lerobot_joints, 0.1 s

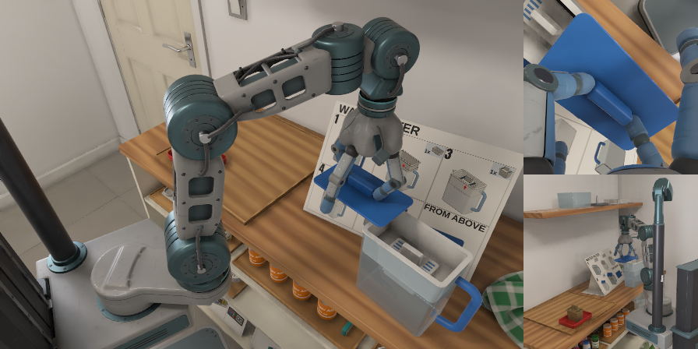R joints 33 -21 2 83 2 95 -115, 518 -164 262, -1 0 -100, -19 98 1, 54, tips 0 -37 156, 98 0 156, 0 36 157, -97 0 156. Torso joints 573. Base. Camera 118 -559 749, 33 69 -65, 88 -47 -5
{"j1.pos": 33.3, "j2.pos": -20.6, "j3.pos": 2.4, "j4.pos": 83.1, "j5.pos": 1.7, "j6.pos": 94.9, "j7.pos": -115.2, "grip.pos": 34, "thumb_x.pos": 0.0, "thumb_y.pos": -37.0, "thumb_z.pos": 156.2, "index_x.pos": 97.8, "index_y.pos": 0.0, "index_z.pos": 155.5, "middle_x.pos": 0.0, "middle_y.pos": 36.2, "middle_z.pos": 156.7, "ring_x.pos": -97.2, "ring_y.pos": 0.0, "ring_z.pos": 155.5, "t1.pos": 573.0, "forward.pos": 0.0, "left.pos": 0.0, "turn_left.pos": 0.0}

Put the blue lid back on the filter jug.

{"j1.pos": 36.5, "j2.pos": -17.1, "j3.pos": 9.4, "j4.pos": 74.5, "j5.pos": -0.6, "j6.pos": 96.1, "j7.pos": -119.6, "grip.pos": 25, "thumb_x.pos": 0.0, "thumb_y.pos": -24.4, "thumb_z.pos": 152.1, "index_x.pos": 98.7, "index_y.pos": 0.0, "index_z.pos": 155.7, "middle_x.pos": 0.0, "middle_y.pos": 14.7, "middle_z.pos": 148.4, "ring_x.pos": -97.3, "ring_y.pos": 0.0, "ring_z.pos": 155.4, "t1.pos": 573.0, "forward.pos": 0.0, "left.pos": 0.0, "turn_left.pos": 0.0}
